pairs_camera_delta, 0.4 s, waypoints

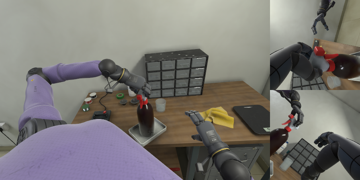R 232 143 572, -12 -3 99, -19 -98 -5, 83, tips 17 -11 104, 26 92 107, 7 92 107. L 35 14 658, 34 47 81, -91 -4 41, 24, tips 17 -21 105, 26 -61 106, 7 -61 106. Camera 626, -11 -85 -52

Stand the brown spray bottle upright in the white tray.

R: position x=+0 y=+0 z=+0 thumb thumb_x=+0 thumb_y=+0 thumb_z=+0 index index_x=+0 index_y=+0 index_z=+0 middle middle_x=+0 middle_y=+0 middle_z=+0 | L: position x=-2 y=-3 z=-3 rotation rx=+0.0 ry=+0.0 rz=+0.1 grip=+58 thumb thumb_x=+0 thumb_y=+32 thumb_z=-1 index index_x=+0 index_y=-31 index_z=+0 middle middle_x=+0 middle_y=-35 middle_z=-1
